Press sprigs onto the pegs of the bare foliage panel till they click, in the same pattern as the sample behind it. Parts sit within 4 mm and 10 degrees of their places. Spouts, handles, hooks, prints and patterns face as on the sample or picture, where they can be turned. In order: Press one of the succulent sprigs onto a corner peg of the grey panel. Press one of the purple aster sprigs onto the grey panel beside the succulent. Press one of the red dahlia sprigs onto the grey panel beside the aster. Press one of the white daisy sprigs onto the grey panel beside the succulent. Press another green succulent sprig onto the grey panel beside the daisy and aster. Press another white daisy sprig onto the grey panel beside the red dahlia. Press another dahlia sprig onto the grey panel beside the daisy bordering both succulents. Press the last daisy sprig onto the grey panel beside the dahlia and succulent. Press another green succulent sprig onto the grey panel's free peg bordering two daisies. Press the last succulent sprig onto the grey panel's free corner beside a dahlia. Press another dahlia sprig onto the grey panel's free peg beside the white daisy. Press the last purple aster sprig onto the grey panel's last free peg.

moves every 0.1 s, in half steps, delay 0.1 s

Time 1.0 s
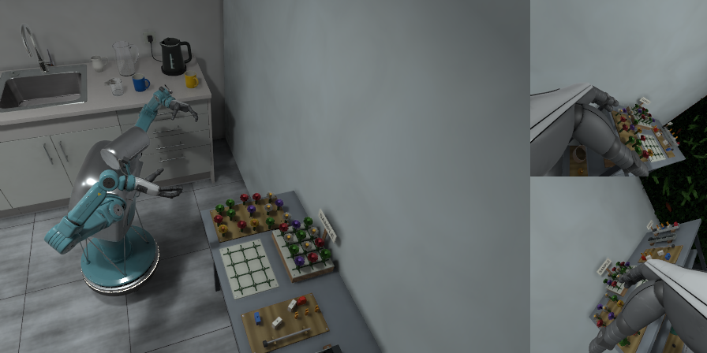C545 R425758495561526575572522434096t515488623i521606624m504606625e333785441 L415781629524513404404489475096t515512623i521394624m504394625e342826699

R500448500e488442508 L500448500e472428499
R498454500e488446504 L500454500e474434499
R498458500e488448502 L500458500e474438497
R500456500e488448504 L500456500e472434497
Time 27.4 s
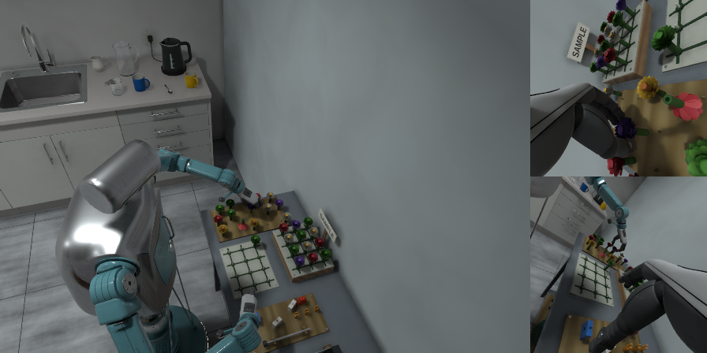C545 R508812389502597526509474596096t515488623i521606624m504606625e449780314 L507833529511594531406500533037t515480624i521428625m504429625e411781545

L485456415500514500500
L484474403500518500500m500501500
L484488397498520500500t500497500i500502500m500502500
L484498395498520500500
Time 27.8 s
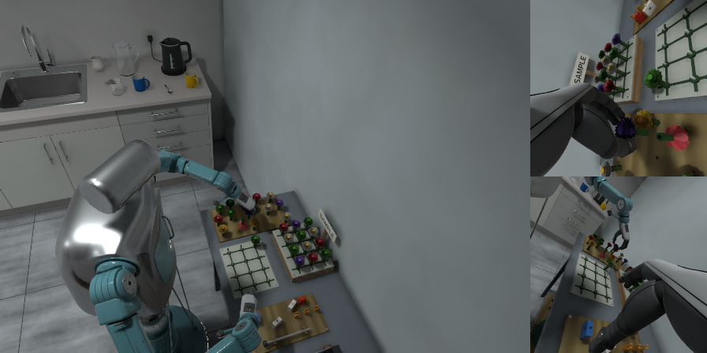C545 R508812389502597526509474596096t515488623i521606624m504606625e449780314 L504827509515594529410500545036t515480624i521428625m504429626e413783543

L482508395500518500500
L484518399500518500500m500502499
L487530413500514500500
L488542434500510500500
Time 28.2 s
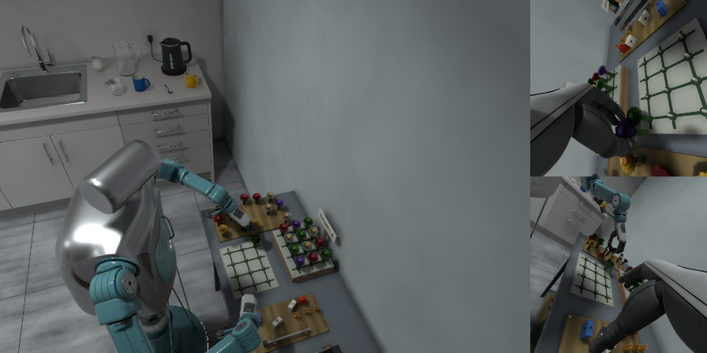C545 R508812389502597526509474596096t515488623i521606624m504606625e449780314 L500830488518594528417500555036t515480625i521429625m504430625e416792534

L491544460
L497536482
L498520494t500497500i500502500m500501500
Li500502500m500501500
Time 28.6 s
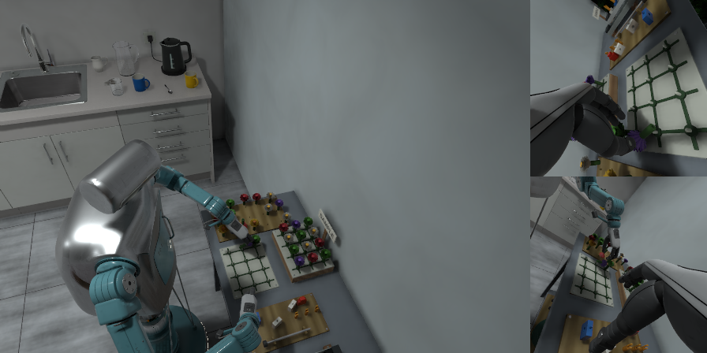C545 R508812389502597526509474596096t515488623i521606624m504606625e449780314 L499838483519594527418500557032t515477624i521430625m504431625e415795530

L500502500
Lt500495500i500505500m500504500
Lt500495500
Lt500495500i500505500m500504500
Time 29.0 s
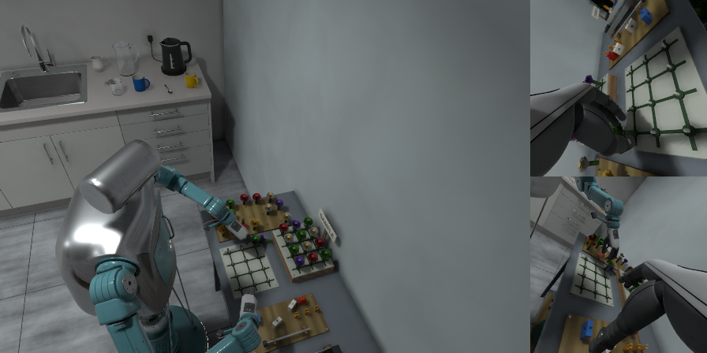C545 R508812389502597526509474596096t515488623i521606624m504606625e449780314 L499838483519594527418500557024t516473625i521435625m504434625e415795530

Lt500495500i500505500m500504500
Lt499495500i500505500m500504500
Li500505500m500504500
Lt500495500i500505500m500504500
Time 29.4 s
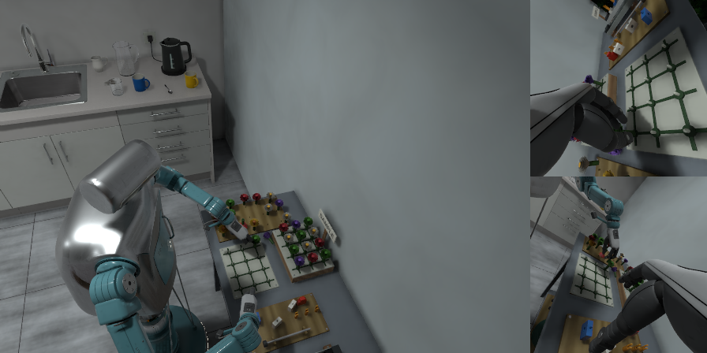C545 R508812389502597526509474596096t515488623i521606624m504606625e449780314 L499838483519594527418500557013t515468625i521440625m504439625e415795530

Lt500495500i500505500m500504500
Lt500495500i500505500m500504500
Lt500495500i500505500m500505500
Lt500495500i500505500m500505500
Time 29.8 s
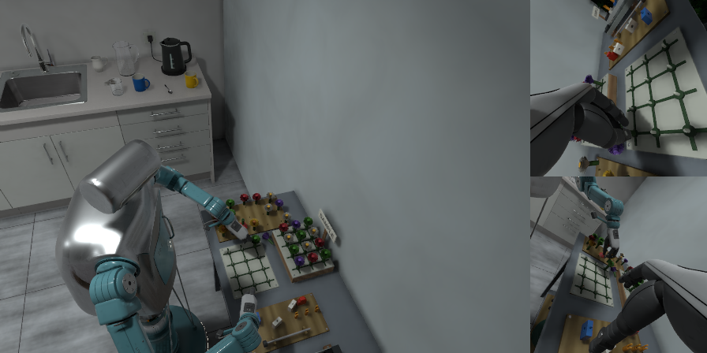C545 R508812389502597526509474596096t515488623i521606624m504606625e449780314 L499838483519594527418500557002t515462625i521446626m504444625e415795530

Lt500495500m500505500
Lt500498499i500502499m501500500
Lt500496499i500504499m500501500
hold
